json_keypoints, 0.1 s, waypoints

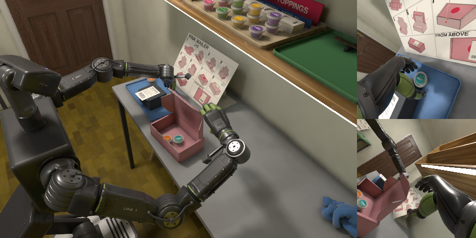R 592 -154 1052, 34 72 -61, -12 68 72, 68, tips 15 5 124, 21 88 125, 4 88 125, -13 89 122, -27 89 109. L 690 284 859, 1 -1 -100, -58 -82 0, 70, tips 15 -4 124, 21 -89 125, 4 -89 125, -13 -90 122, -27 -91 109. Base. Camera 89 -751 1775, 38 62 -68, 85 -52 0
{"right": {"points": [551.2, -239.8, 1125.1, 597.2, -183.7, 1019.8, 586.3, -124.1, 1083.6], "thumb": [14.8, 5.1, 124.0], "index": [21.4, 88.1, 125.2], "middle": [3.6, 88.1, 124.9], "ring": [-12.5, 88.7, 121.5], "little": [-27.2, 89.1, 109.2]}, "left": {"points": [689.2, 284.5, 978.7, 664.1, 247.0, 858.8, 715.7, 320.4, 858.7], "thumb": [14.8, -4.1, 124.2], "index": [20.9, -88.8, 125.1], "middle": [3.9, -88.9, 125.5], "ring": [-12.7, -89.8, 121.6], "little": [-27.4, -91.1, 108.6]}, "base": [0.0, 0.0, 0.000]}

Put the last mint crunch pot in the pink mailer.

{"right": {"points": [551.7, -238.9, 1126.3, 596.6, -183.4, 1020.5, 586.8, -123.8, 1083.7], "thumb": [14.9, 5.0, 123.9], "index": [21.4, 88.3, 125.1], "middle": [3.6, 88.3, 124.9], "ring": [-12.5, 88.9, 121.5], "little": [-27.7, 90.8, 109.1]}, "left": {"points": [689.0, 284.1, 952.7, 664.3, 247.5, 832.6, 715.5, 319.9, 832.8], "thumb": [14.8, -4.6, 124.2], "index": [20.9, -88.9, 125.1], "middle": [3.9, -89.0, 125.5], "ring": [-12.7, -89.9, 121.6], "little": [-27.4, -91.1, 108.7]}, "base": [0.0, -0.1, 0.000]}
